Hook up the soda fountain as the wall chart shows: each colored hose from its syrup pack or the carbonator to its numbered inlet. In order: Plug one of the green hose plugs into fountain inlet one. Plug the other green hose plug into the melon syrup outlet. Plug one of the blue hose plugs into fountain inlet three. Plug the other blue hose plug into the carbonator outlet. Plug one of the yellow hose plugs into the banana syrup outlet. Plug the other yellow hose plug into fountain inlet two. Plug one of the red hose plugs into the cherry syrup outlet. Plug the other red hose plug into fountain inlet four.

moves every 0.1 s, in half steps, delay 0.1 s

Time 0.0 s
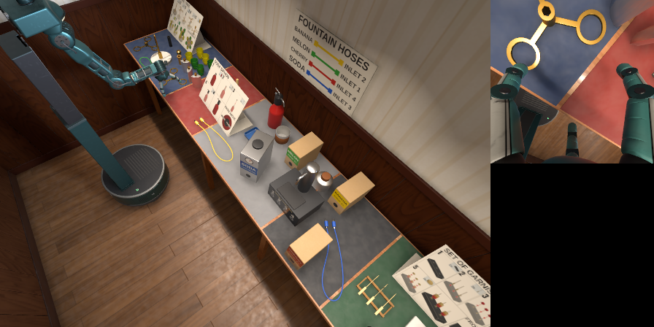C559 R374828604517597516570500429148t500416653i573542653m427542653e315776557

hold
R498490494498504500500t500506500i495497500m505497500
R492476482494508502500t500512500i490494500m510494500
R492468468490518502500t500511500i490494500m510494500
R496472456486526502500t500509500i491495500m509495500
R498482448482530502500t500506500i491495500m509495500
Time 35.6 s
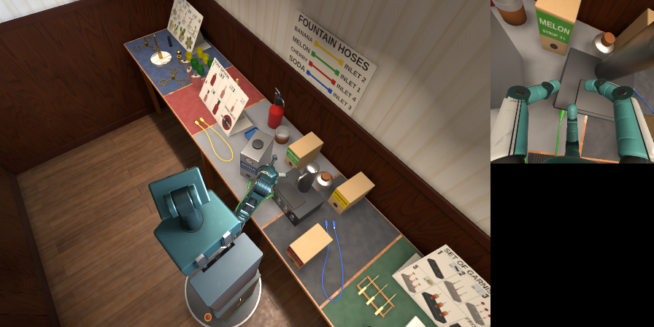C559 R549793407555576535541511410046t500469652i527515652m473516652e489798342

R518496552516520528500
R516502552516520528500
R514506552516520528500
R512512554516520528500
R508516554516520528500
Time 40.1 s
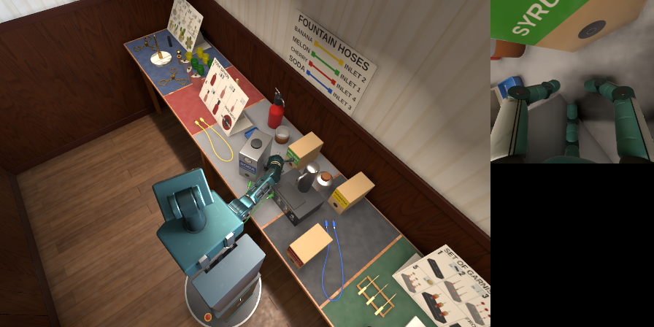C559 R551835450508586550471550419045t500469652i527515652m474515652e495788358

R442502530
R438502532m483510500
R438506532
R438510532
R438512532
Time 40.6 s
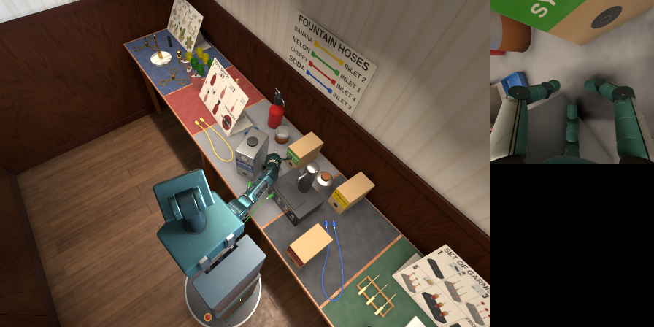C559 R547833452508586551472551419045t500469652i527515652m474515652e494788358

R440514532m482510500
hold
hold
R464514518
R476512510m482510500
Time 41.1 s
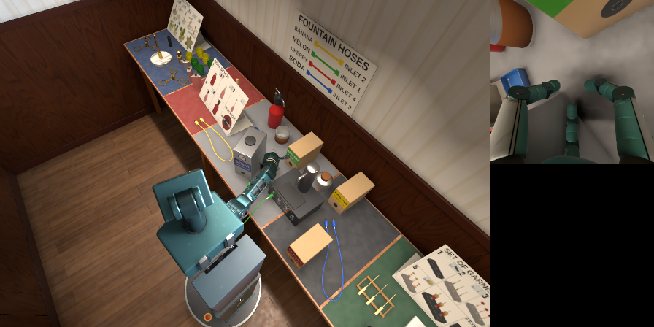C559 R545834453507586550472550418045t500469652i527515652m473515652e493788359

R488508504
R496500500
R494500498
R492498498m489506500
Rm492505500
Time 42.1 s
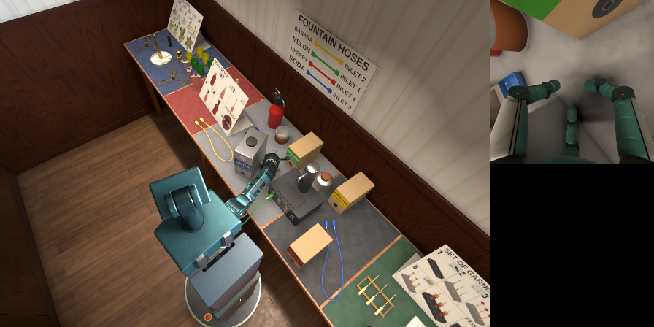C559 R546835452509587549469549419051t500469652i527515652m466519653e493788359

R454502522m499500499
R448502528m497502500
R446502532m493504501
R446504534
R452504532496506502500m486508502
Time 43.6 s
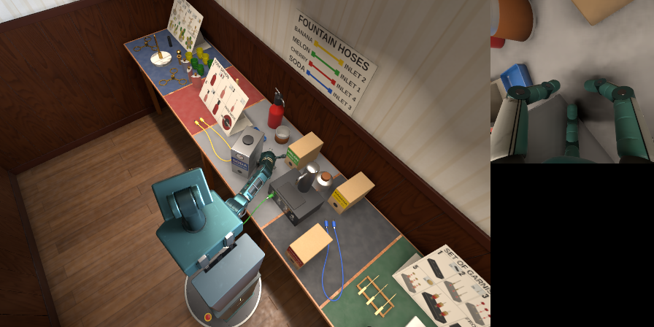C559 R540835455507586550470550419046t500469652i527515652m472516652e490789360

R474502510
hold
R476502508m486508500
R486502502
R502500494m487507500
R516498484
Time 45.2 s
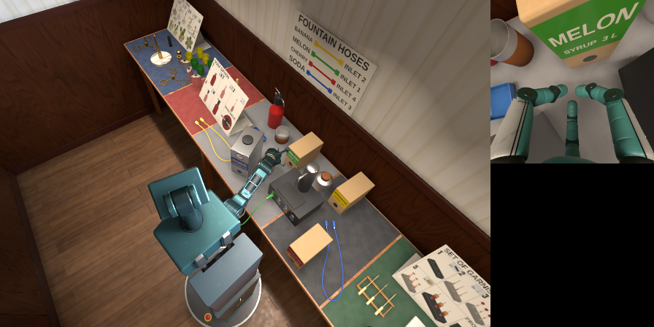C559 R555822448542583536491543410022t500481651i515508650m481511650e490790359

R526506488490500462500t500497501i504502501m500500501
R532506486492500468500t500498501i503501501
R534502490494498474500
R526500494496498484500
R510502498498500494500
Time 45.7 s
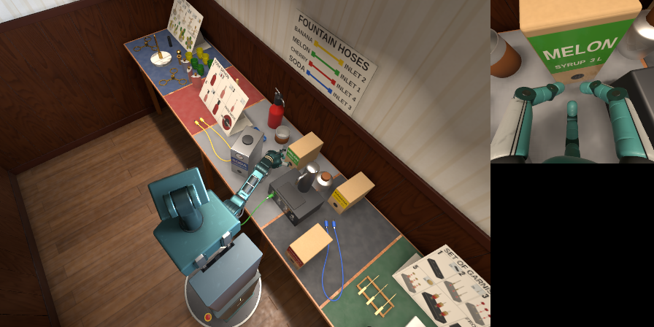C559 R563823445564571530503536407030t500477652i520512652m480512652e488791358

hold
R498498500
hold
R508500502
R518500508500498502500
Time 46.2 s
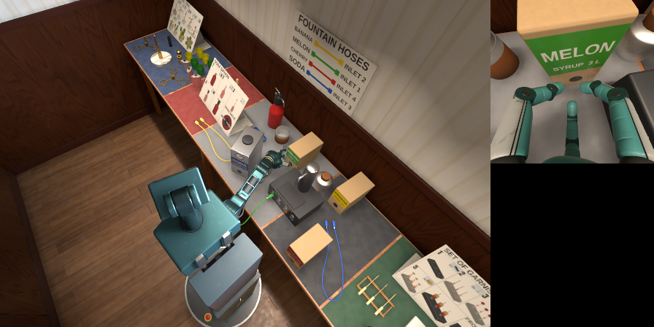C559 R563823445565570529504536407030t500476652i520512652m480512652e488791358

R522498512
R518500514
R516500516
R520500516
R526500520t500494502
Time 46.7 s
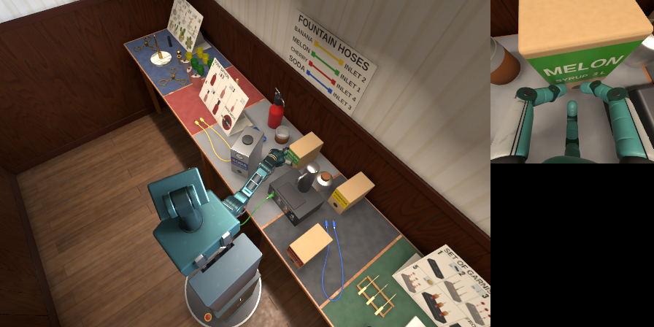C559 R567823449563571530504536407027t500482650i520512652m480512652e492787362

R532500520500500498500t500491504
R534500522t500487506
R534500520t500485506i501501501
R526500516t500484506
R518500512t500483507
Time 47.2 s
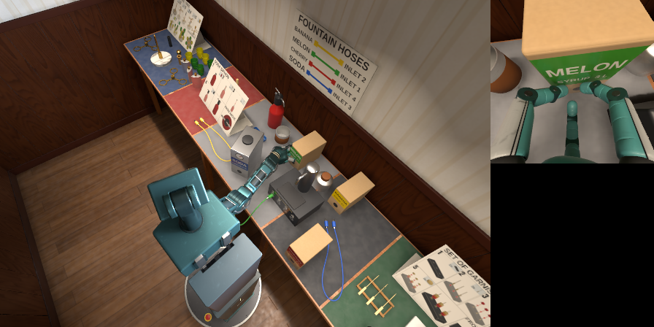C559 R572823453563571531505536407026t500483649i520512652m480512652e496781366

Rt500484506
R512498506t500484506
Rt500484505
Rt500483505
Rt500483505
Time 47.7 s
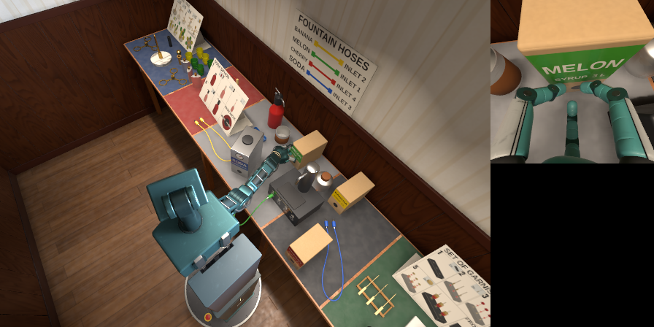C559 R573823453563571531505535407029t500479651i520512652m480512652e497779368

Rt500483505
R510498506t500483505
R504492504t500482505m499500500
R492478500500500498500t500482505
R474466492498490496500t500483504
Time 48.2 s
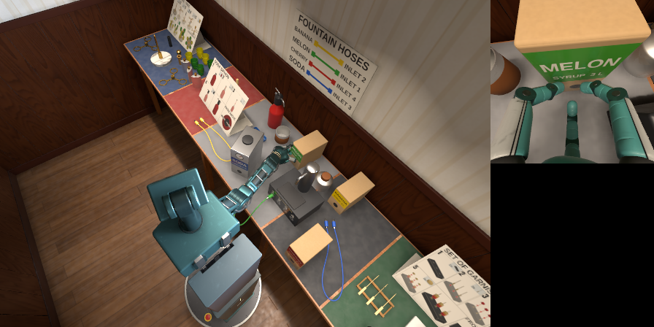C559 R572823453563571530505535407032t500475653i520512652m479512652e497780367

R452466480494478494500
R436480468490468494500t500501499
R432490462490464490500t500512497
R436498462492464488500t500514496
R440504460492464488500
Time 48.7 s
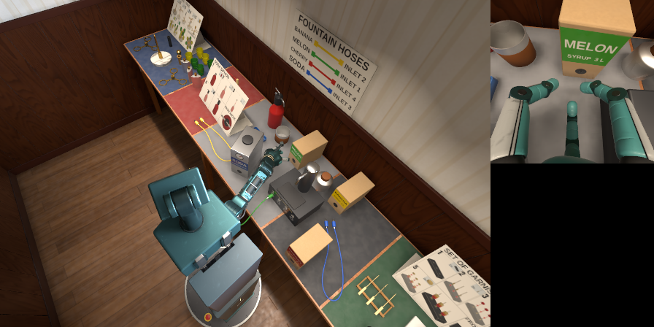C559 R558817446560569541530528409036t500469654i520512652m479512652e490791357

R444508460490464488500
R448510456490464488500
R450510454492464486500t500501500
R454510450492464486500
R456512450492466484500
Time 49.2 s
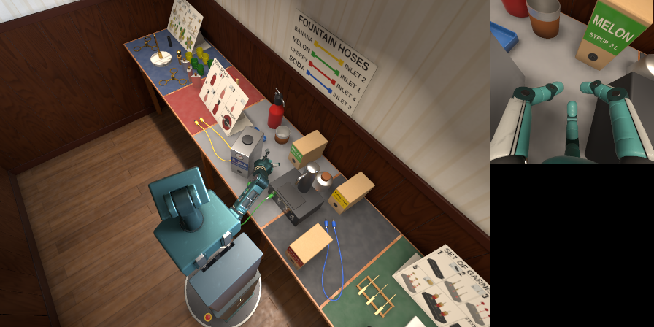C559 R544818436553566554560516422032t500475652i520512652m479512652e482799345

R460512450492466484500
R460514450490466484500
R464512452490466484500
R464512452492466482500
R464512452492468482500
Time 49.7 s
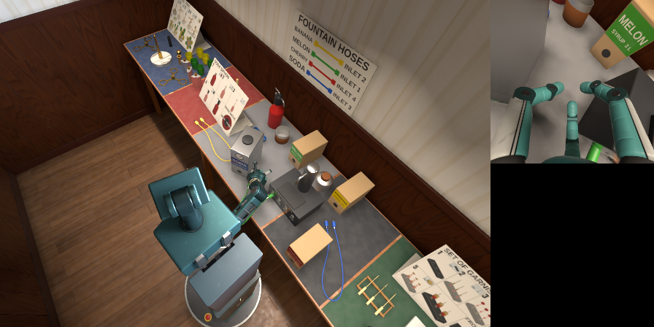C559 R533821423544563564583500444032t500476652i520512652m479512652e476804334

R464512454492468482500
R464510458492466482500
R462510460492466482500
R460510462494468482500
R460510468494468480500
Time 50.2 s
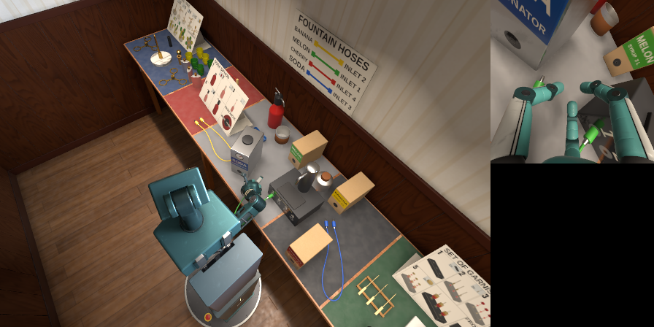C559 R523824412534561572594481471032t500476652i520512652m479512652e471806327

R458510472494468480500
R460512478494468480500
R460518484496468480500
R468524494498474482500
R480530504498482488500
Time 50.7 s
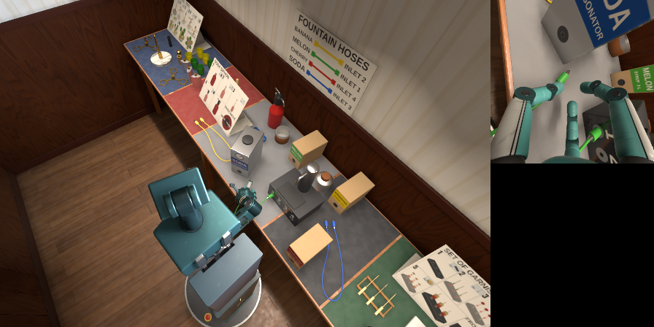C559 R512828406523558578593463500032t500476652i520512652m479512652e466807323

R490526508498490494500
R496514506
hold
R500500500500500500500
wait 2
R508514524508500498500
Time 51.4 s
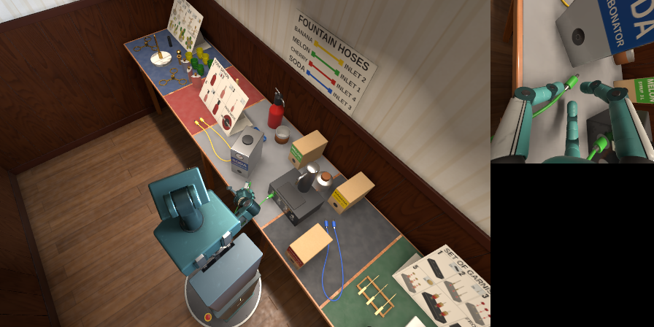C559 R510832407521558579591459506032t500476652i520512652m479512652e464807322

R516528548516500496500
R514532548
R508528532506500498500
R504520516
R500514506500500500500
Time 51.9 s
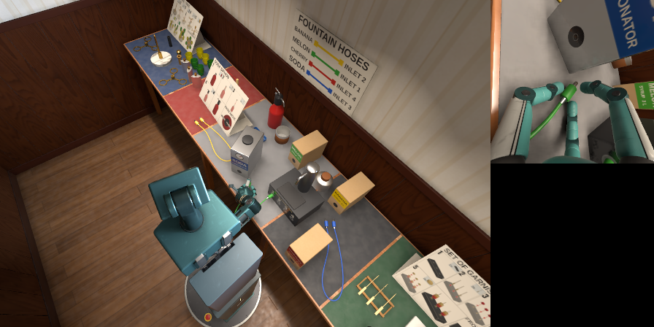C559 R513838416522551583590457503032t500476652i520512652m479512652e467806325

hold
Rt500498501m499501501
R500512500t500503501i496498500m503498501
hold
Rt500503501i496498500m503498501
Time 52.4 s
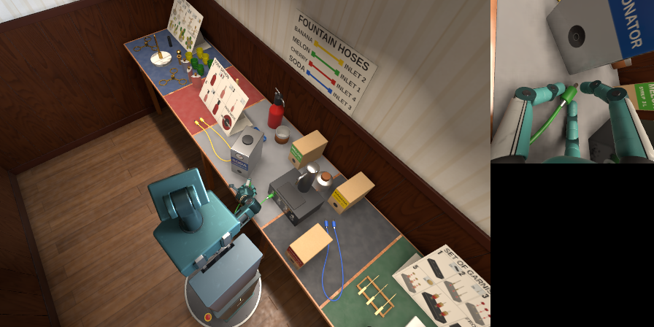C559 R513838417522550584590456503028t500478652i520511653m481511652e467806325

Rt500505498i493496497m506497497
Rt500514493i481489489m518490489
Rt500519489i476486483m524486483
Rt500516492i486492491m520489488
Rt500514493i493496496m517490490
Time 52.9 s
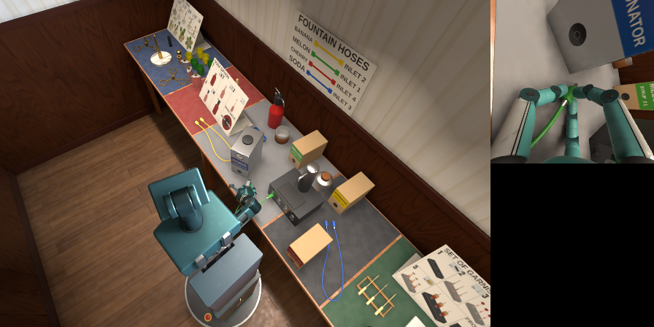C559 R513839417522551583590456503013t500483651i508505648m485509651e467806325

R498502500t500513493m516490490
R498496500i494496497m516490491
R498482500i495497497m515490491
R498468500t500511495i498498499m513491493
R500458500t500508496i501500501m509492495
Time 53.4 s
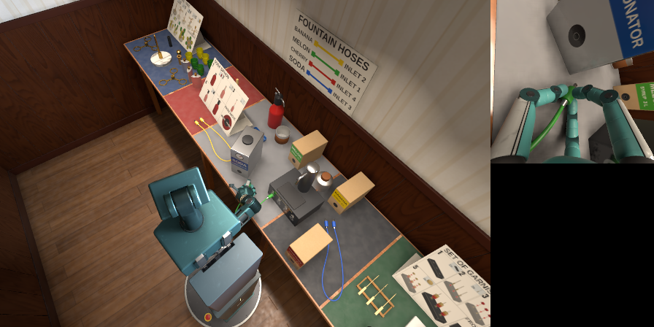C559 R513837417522551583590457503012t500483651i508504648m485509651e467806325

R500454500m509492495
R500464500i501500501m509492495
R500482500m509492494
Rm508492495
Rt500508496m508492495
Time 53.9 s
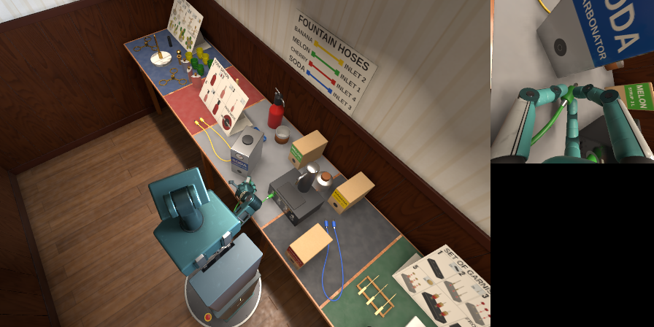C559 R513828417522551583590457503013t500483651i509505649m485509651e468806326

Rm508492495
Ri501500500m507492495
R498488500i501500500m507491495
R496464498m508491495
R482446486t499509496i499499499m509490494
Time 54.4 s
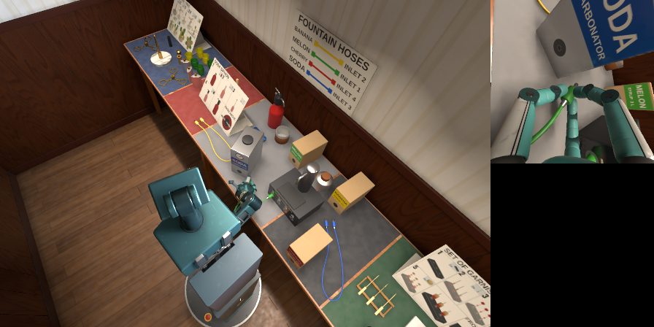C559 R513827417522551583590457503014t500483651i509505649m485509651e468806326

R458442470i498498499m510490494
R444450460t499511495i496497498m511489493
R446462462t499512494i494496497m513487491
R462478474t499513493i493495496m514486490
R482492490t499512494i496497498m512487492
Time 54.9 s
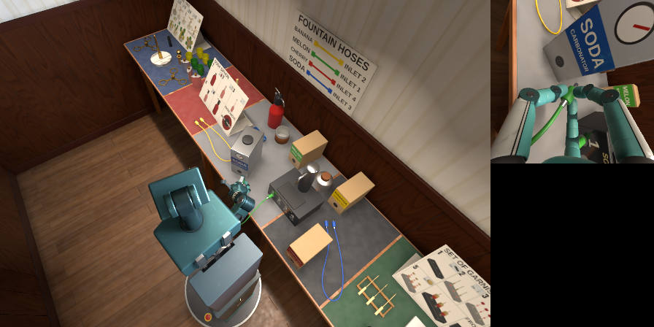C559 R503814410522551583590457503013t500483651i509505649m485509651e463807322

Rt499509496i500499500m509489494
Rt499509496m509489494
R502500500m509489494
Rt499510495i500499500m509489494
Rt499510495i501500500m509489494 B502500497
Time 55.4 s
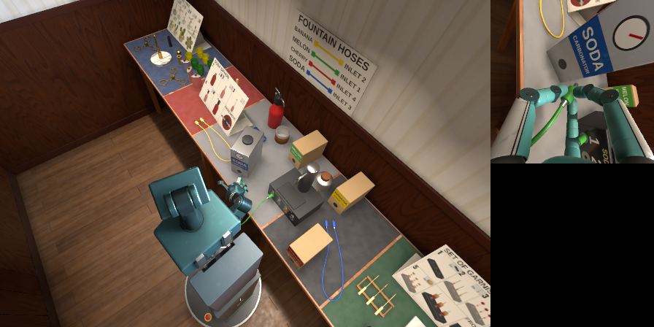C559 R500813408522551583590457503014t500483651i509505649m485509651e462807320

Rt499510495i501500500m509489494 B508500486
Rt499509495i501500500m509489494 B516500469
Rt499510495i499499500m510488493 B525499452
R498502504t499511495i498498499m510488493 B532498439
Rt499512494i496497498m512487492 B536498432
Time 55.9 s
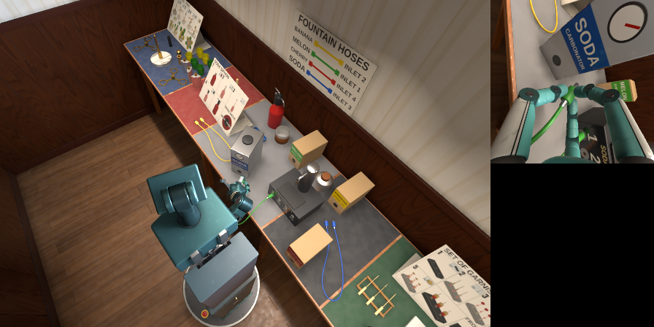C559 R504813409526551582590457498014t500483651i510506649m485509651e459807326

R500500502500502500500t499512494i497497498m512487492 B537498430
R502500500t499512495i498498499m511487492 B536498432
Rt499511495i498498499m511487492 B533498437
Rt499511494i498498499m511487492 B527499450
Rt499511494i499499499m510487492 B519499466
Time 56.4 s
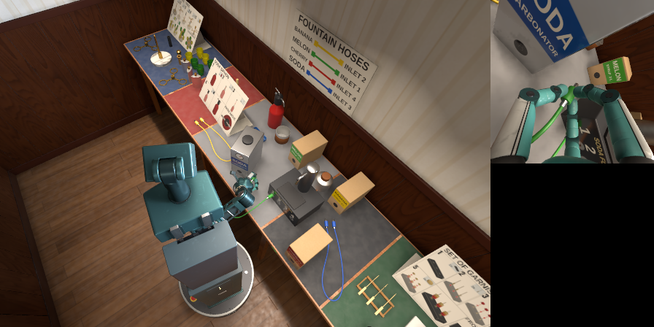C559 R519813414548551572586457473014t500483651i510505649m485509651e454807344

Rt499511495i500499500m510488493 B509499483
R498498496t499511495i499499500m510487493
R498498496t499512494i498498499m511487492
R500498498500498500500t499512494i498498499m511487492
Rt499511494i499499499m510487492
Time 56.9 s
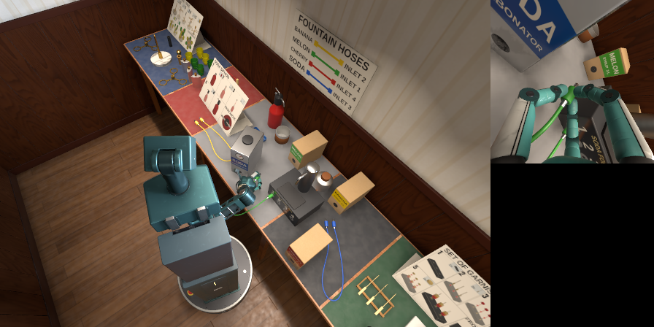C559 R523813415552551568584457468014t500483651i510506649m485509651e453807348

Rt499511495i500499500m510487493
Rt499511495i500499500m510487493
Rt499512494i499499499m511487492
Rt499512494i499499499m510487492
Rt499511495i500499500m510487493
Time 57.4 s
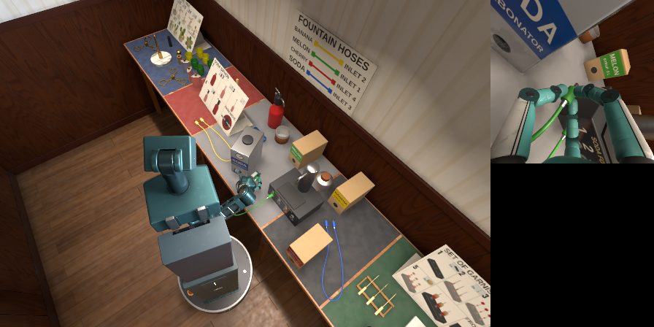C559 R523813415552551569585457469014t500483651i510506649m485509651e454807348

Rt499512494i499499499m511487492
Rt499512494i499499499m511486492 B500500500
Rt499512494i499498499m511486492
Rt499512494i499498500m511486492
Rt499513494i498498500m512486492
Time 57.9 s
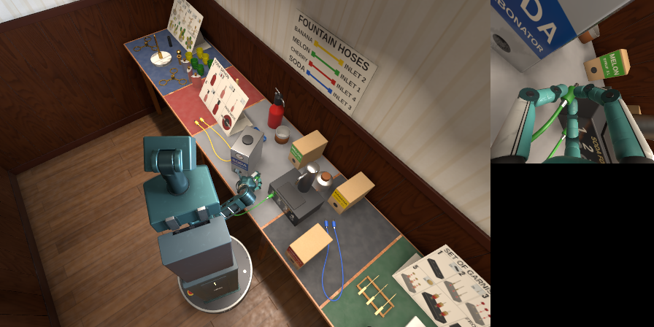C559 R523813415552551569585457469014t500483651i510506649m485509651e454807348

Rt499513493i498498499m512486491
Rt499512494i499498499m511486492
Rt499511494i500499499m511487492
R502496500t499511495i500499500m510487493
R512478502502502498500t499511495i500499500m510487493
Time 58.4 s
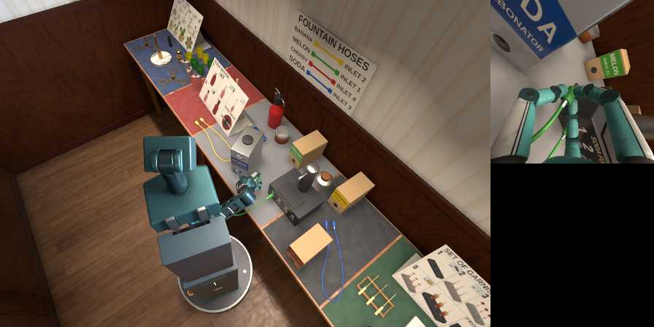C559 R523813415552551569585457469014t500483651i510506649m485509651e454807348

R528456504502504496500t499512494i499498499m511486492
R544434510502506494500t499512494i499498499m511486492
R554422516504508492500t499512494i499498499m511487492
R562422524504510490500t499512494i500499500m511487492
R568426530502510490500t499512494i500499500m511487492
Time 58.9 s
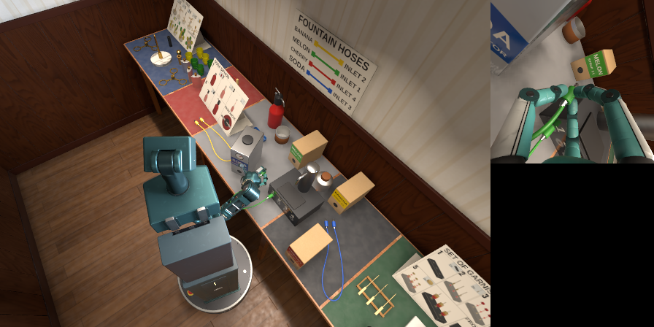C559 R532800417557547568581454464014t500483651i510506649m485509651e465806353

R570438540502512490500t499512494i500499500m511487492
R574450550502514490500t499512494i500498499m511487492
R576470562500514492500t499512494i498498499m512486492
R574490570496514492500t499514493i496496498m513485490
R566522570494516494500t499516491i493495496m516483488
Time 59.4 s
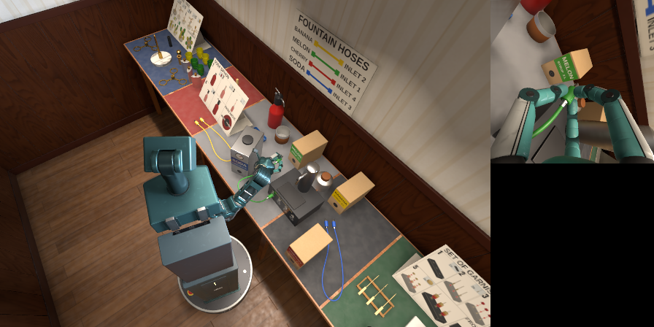C559 R551786428567541561573448455014t500483651i510506649m485509651e483799364

R554548564490516498500t499517491i493495495m517483487
R534574550488516500500t499516492i494495496m516483488
R516592534488514502500t499516492i495496497m516483488
R500606518490512502500t499516491i495496497m517482487
R494608510490512502500t499516491i495496497m516482487
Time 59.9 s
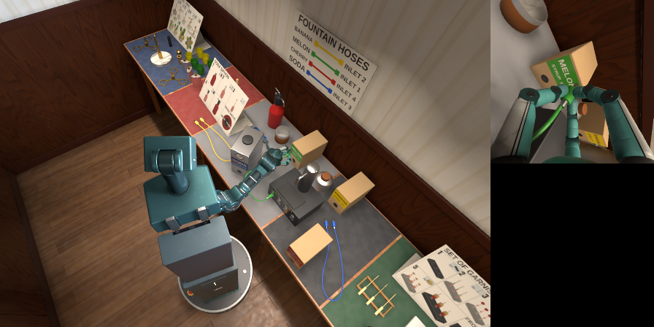C559 R564799443576545547565443450013t500483651i509505648m485509651e485795373

R492610506490510502500t499515492i496496498m516483488
R496604506492508502500t499516491i495496497m517482487
R504584508494506502500t499517491i495496497m517482487
R512558510t499516492i496496497m516482488
R512530508t499515492i496496497m515482488
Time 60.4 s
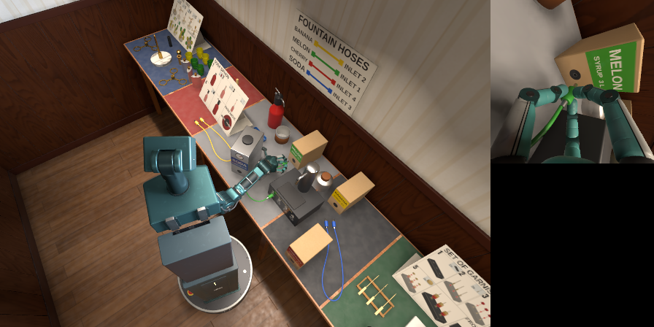C559 R564826445579550537562440449012t500483651i508505648m485509651e480798372

Rt499514493i496497498m515483489
R500502500t499510495i502500501m510487493
Rt499511495i502500501m511487492
Rt499511495i502500501m511487492
Rt499511494i501499500m511487492
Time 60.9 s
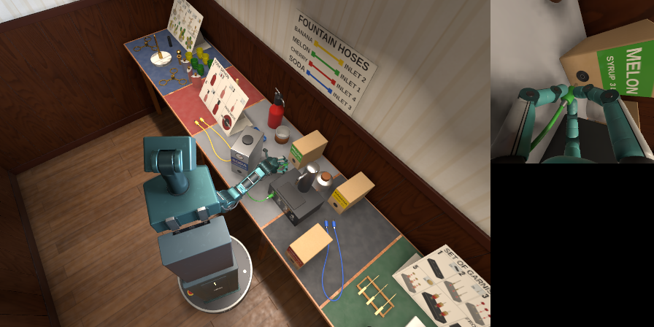C559 R565830446579550537562440449013t500483651i509505649m485509651e481797373

Rt499511494i501499500m510487492
Rt499511495i501499500m510487493
Rt499512495i500499500m511487492
Rt499512494i499498499m512486491
Rt499512494i499498500m511486492
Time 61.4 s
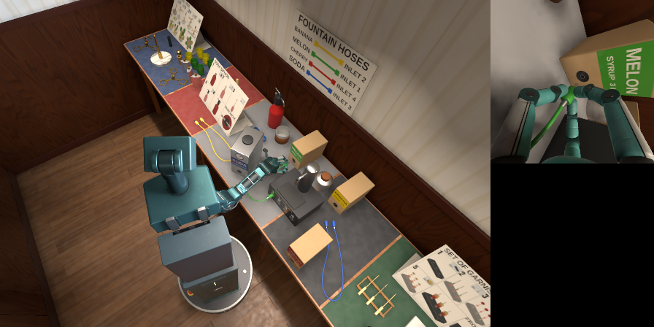C559 R565830446578550537562440449014t500483651i510506649m485509651e481797373

Rt499512494i500499500m511486492
Rt499511494i501499500m511487492
Rt499511495i501499500m510487493
Rt499511495i501499500m510488493
Rt499511495i500499500m510487493
Rt499511494i501499500m510487492
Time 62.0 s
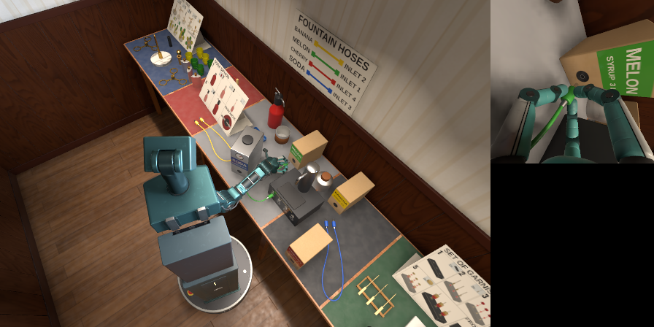C559 R565830446578550537562440449014t500483651i510506649m485509651e481797373

Rt499511494i501499500m510487492
Rt499511495i501499500m510487493
Rt499511495i500498500m511487493
Rt499512494i498497499m512486492
Rt499513493i498498499m512486491
Rt499512494i499498500m512486492
Rt499512494i500499500m511486492
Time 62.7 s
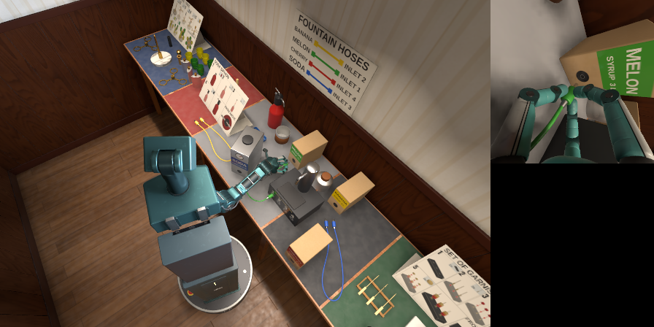C559 R565830446578550537562440449013t500483651i509505649m485509651e481797373

Rt499512494i500499500m511486492
Rt499511495i501499500m511487493
R504498502498502500500t499511495i501499500m510487493
R512498508496502500500t499511495i501499500m510487493
R520498512494502502500t499510495i501499500m510488493
R522498514t499510495i501499500m510488493
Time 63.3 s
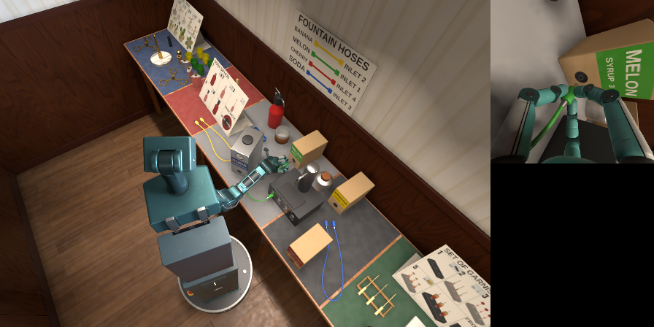C559 R567830447579551535561439450014t500483651i510506649m485509651e482796374

R520498512496500502500t499510495i501499500m510488493
R514500508t499511495i501499500m510488493
R510500506t499511495i500499500m510487493
R508500504t499511495i500498500m511487493
R508500504t499511495i500498500m511487493
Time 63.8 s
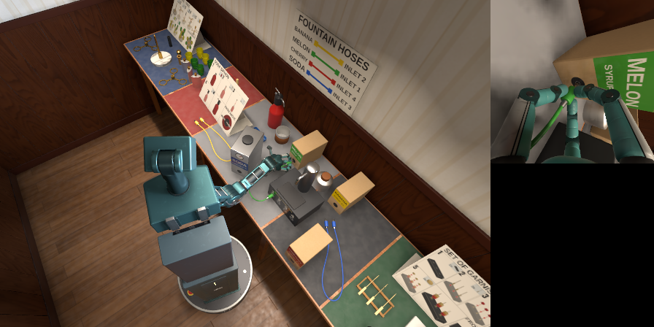C559 R571830449578552534562439451014t500483651i510506649m485509651e487792378

R506500502t499511495i500499500m510487493
R506502502t499510495i501499500m510488493
Rt499511495i500499500m510487493
R506500504t499512494i498497499m512487492
R508498506t499513493i496496497m513485490
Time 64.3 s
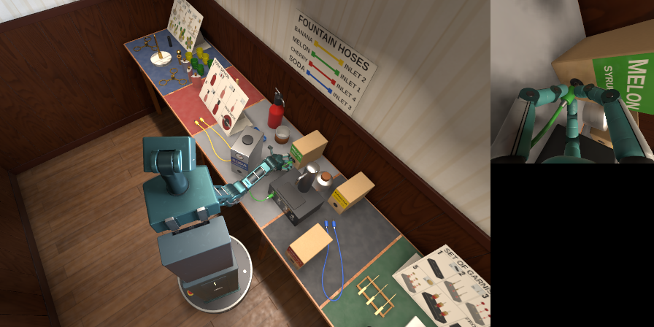C559 R572830450578552534562439451014t500483651i510506649m485509651e488791379

Rt499512494i498497498m512486491
Rt499509496i502499500m508489494
Rt499512494i499498499m512486491
Rt499514493i495496497m515484489
R502500502t499516492i493494496m517484488
